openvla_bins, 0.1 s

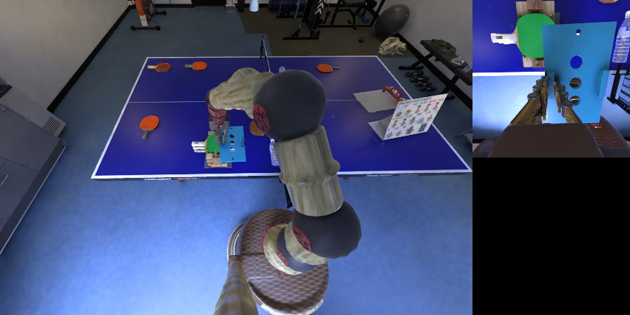R -77 -90 852, 0 49 87, 100 -4 3, 13. Base. Head -3 60. Camera 1037, 0 -49 -87

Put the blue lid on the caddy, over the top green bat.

128 128 128 128 128 128 0 132 139 127 128 128
